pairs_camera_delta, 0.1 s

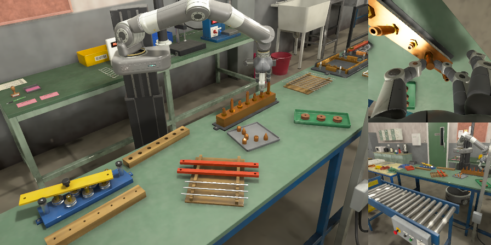R 425 -196 1632, 10 84 53, 26 -54 80, 13, tips 0 -18 175, 30 94 176, 0 18 178, -30 95 176. Base. Camera 801, -9 -86 -50

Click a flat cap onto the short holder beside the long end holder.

position x=-1 y=+0 z=+1 rotation rx=+0.1 ry=-0.1 rz=+0.1 grip=-13 thumb thumb_x=+0 thumb_y=+23 thumb_z=-11 index index_x=+0 index_y=+0 index_z=+0 middle middle_x=+0 middle_y=-40 middle_z=-22 ring ring_x=+0 ring_y=+0 ring_z=+0 | base forward=+0 left=+0 turn_left=+0.0
